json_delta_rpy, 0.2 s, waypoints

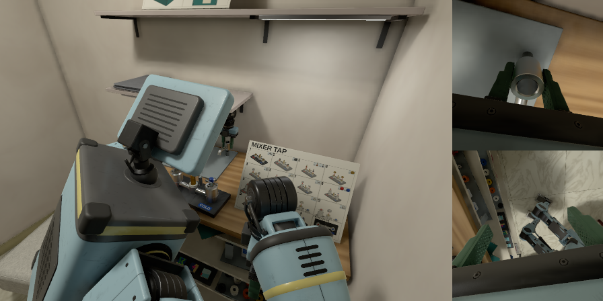R 299 -301 218, 0 0 -100, -77 -63 0, 110. L 672 428 76, 0 0 -100, 56 -83 0, 39. Base. Camera 80 -499 687, 46 73 -51, 85 -52 1

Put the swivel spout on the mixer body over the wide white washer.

{"right": {"position": {"x": -0.4, "y": -0.2, "z": -0.1}}, "left": {"position": {"x": -14.1, "y": -6.4, "z": 2.5}, "rotation": {"roll": 0.0, "pitch": 0.0, "yaw": -0.7}, "grip": 0.27}}
